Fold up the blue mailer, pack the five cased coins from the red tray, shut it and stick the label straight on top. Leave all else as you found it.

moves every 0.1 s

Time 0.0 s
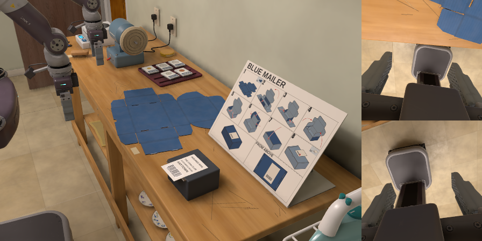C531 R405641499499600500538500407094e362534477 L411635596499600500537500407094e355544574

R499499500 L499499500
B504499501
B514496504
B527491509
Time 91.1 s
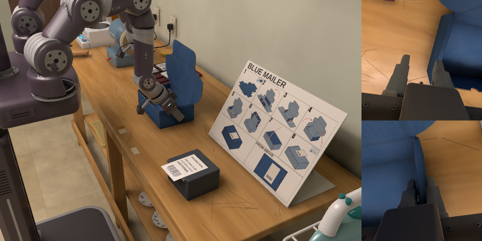C531 R495672545551581530549501413018e461557524 L458654597515599505549497413040e416537583

R499509499 L477499523496500515500
R499512500 L477500526496499511540
R499514500 L479502535498497505540
R499514500 L483505544501496499538
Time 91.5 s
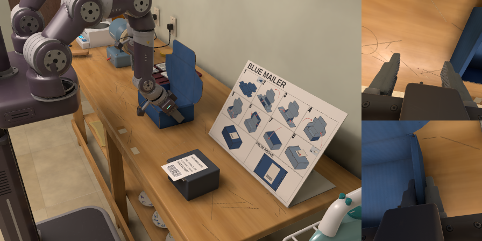C531 R495674545552580529548501413015e461559524 L449654608500600500551500414080e415539591

R499514500 L501508546503496496500
R499514500 L522511543504496496500
L535512539504496496500
L540512536504496495500
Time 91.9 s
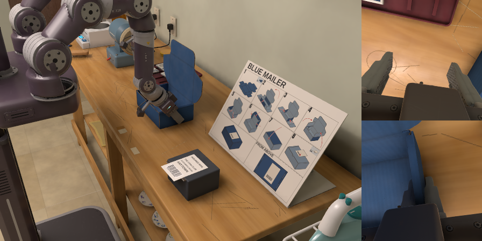C531 R495675545551582528549500413014e461560525 L453658625505600503555500417092e416547601

L541512536505496494500
L540512535505496494500
L541512535504496494500
L539511532504496495500
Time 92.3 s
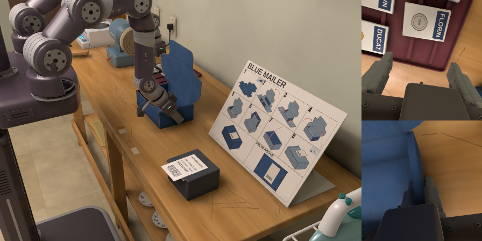C531 R494675545550582528549500413014e461560525 L470664640512599509560500420092e422562607

L524507520
L509502507
hold
L501499500501500499500
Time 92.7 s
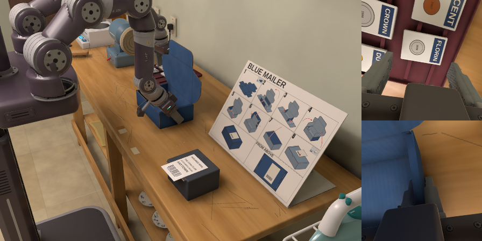C531 R494675545550582528549500413014e461560525 L479666647514598511562500422092e424569608

hold
hold
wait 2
L501499499
L502499499
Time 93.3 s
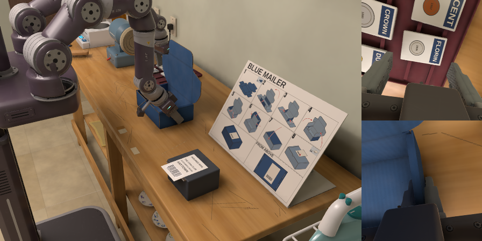C531 R494675545550582528549500413014e461560525 L479666647515598512562500422092e424569608

hold
L501500499
hold
hold
L506509504
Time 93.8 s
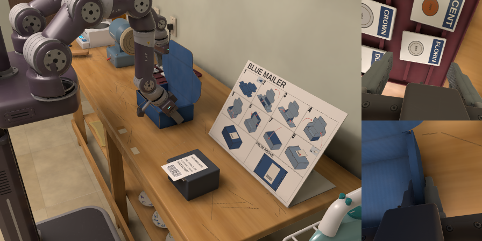C531 R494675545550582528549500413014e461560525 L479666647515598512562500422092e425569608

L510517507
L508519505
L503515502
L500513500
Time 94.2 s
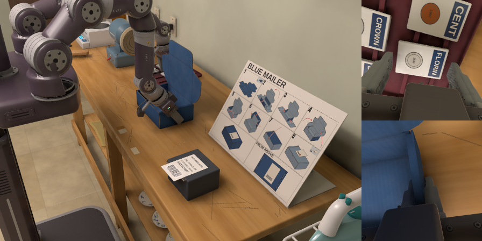C531 R494675545550582528549500413014e461560525 L482674649515598512562500422092e426579609

L500512500
L500508500
hold
hold
hold
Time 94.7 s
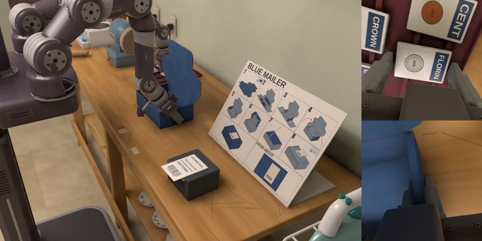C531 R494675545550582528549500413014e461560525 L482677649515598512562500422092e426582609

L501500500500500500483
hold
hold
L500500499
L500500499500500500492
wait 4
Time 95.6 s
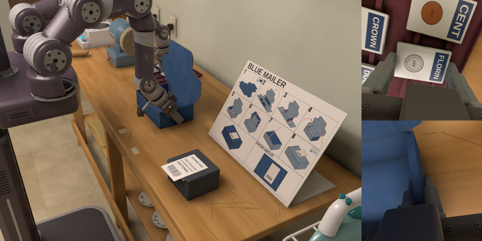C531 R494675545550582528549500413014e461560525 L482677649515598512562500422081e426582609

L499500499
hold
hold
hold
R505499503502500497521 L493482494500501500500
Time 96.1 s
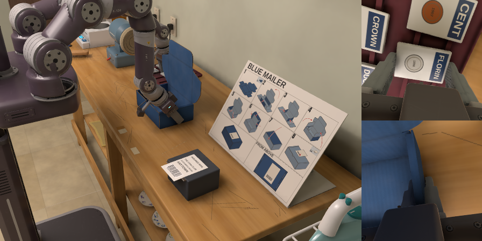C531 R494675545549582528549500413014e461560525 L482677649515598512562500422081e426582609

R509488505501500498500 L484465487
R506475503500500500500 L475462478500501500500
R498466497498500505500 L468470470500502501500
R495465496498500511500 L464478465500503501500
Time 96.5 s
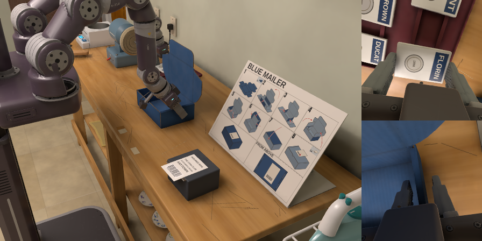C531 R496669546548584527549500413035e459550522 L475665643516598512561500421081e421559605

R496469496497500515500 L463484464499503501500
R497473491494500514500 L464487464499503501500
R497476485492499512465 L465488464499503501500
R496483479491499512500 L465488463
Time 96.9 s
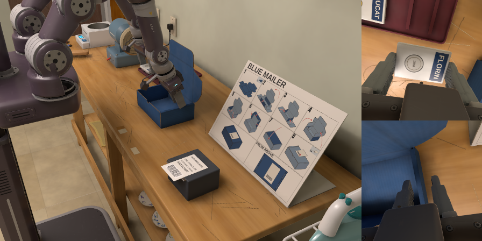C531 R494655542529593520549503413017e455538515 L457658626516598512557500418081e414544598

R496490473490500512500 L468488461499502501500
R497496470490500512500 L481490456500503501500
R497499468491500513500 L496493452500503500500
R497500469491500513500 L512496451499503500500
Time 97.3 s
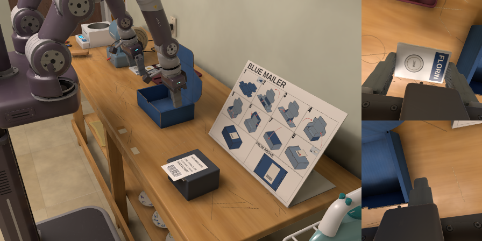C531 R493653533515599509549500413000e457535510 L449654611516598511555501416081e410536588

R497499471492500512500 L522498453499503500500
R497499482495500508500 L527499454499503500500
R498499493 L526500454499503500500
L526500454499503500500
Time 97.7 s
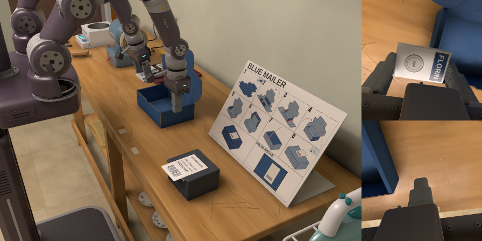C531 R492653523501600500549500413000e460536507 L460653590516598511551501414081e415537576

L526500455499503499500
L527502454
L526506457
L522520467
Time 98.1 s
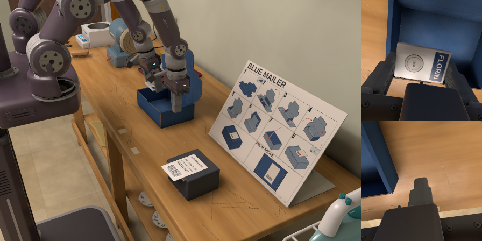C531 R492653523501600500549500413000e460536507 L471655571516598510549501413081e420542565

L516535479
L510545490
Re500501500 L506547498e522537498
L502536501
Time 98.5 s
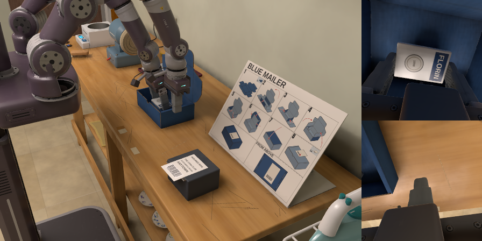C531 R492653523500600500549500413000e460536507 L476672566516598510549501413081e430557562

L500520500
L499508500
hold
hold
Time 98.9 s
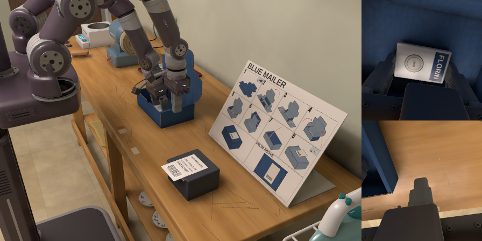C531 R492653523500600500549500413000e460536507 L477678566517598509549500413081e431561562

hold
hold
L498499500500500500514
hold
hold
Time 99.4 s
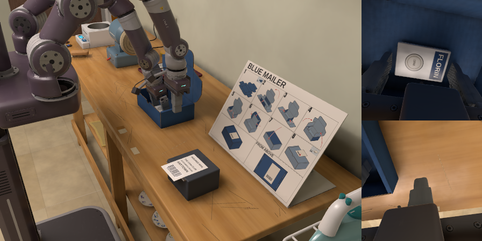C531 R492653523500600500549500413000e460536507 L476678566517598510549500413094e431561562

hold
L499496500
L498478499
L497458500500499500477
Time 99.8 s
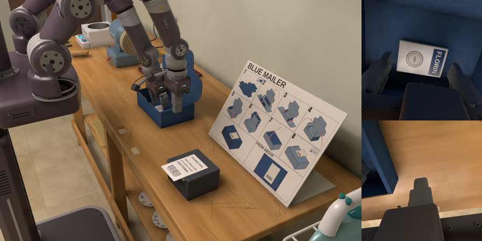C531 R492653523500600500549500413000e460536507 L476672566517598510549500413092e430558562

L494451505500497500500
L489455512500494500500
L484468521501489500500
L481482528501484500500
